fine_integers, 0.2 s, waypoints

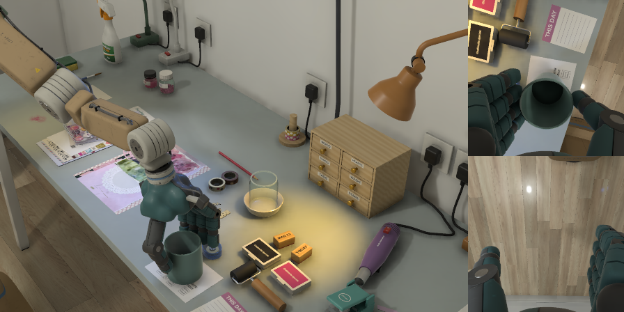R 662 -241 917, 0 0 -100, 0 100 0, 156, tips 0 -96 181, 43 93 184, 14 93 184, -14 93 184, -43 93 184. L 687 437 827, 19 9 -98, 26 -97 -4, 83, tips 0 57 180, 43 -52 184, 14 -52 184, -14 -52 184, -43 -52 184. Camera 1581 -111 1765, -66 51 -56, 62 79 -1
66156,-24126,91704,13,-31390,48,15640,0,-9583,18063,4273,9287,18367,1424,9287,18367,-1425,9287,18367,-4273,9287,18367,68653,43660,82733,-30361,-3937,-3027,8271,0,5673,18014,4273,-5179,18376,1424,-5178,18376,-1424,-5179,18376,-4273,-5178,18376

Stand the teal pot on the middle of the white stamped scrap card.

66167,-24121,91701,12,-31403,30,15640,0,-9581,18064,4273,9284,18368,1424,9284,18368,-1425,9284,18368,-4273,9284,18368,68654,43649,82713,-30369,-3939,-3021,9050,0,5977,18014,4273,-5534,18372,1424,-5534,18372,-1424,-5634,18372,-4273,-5534,18372
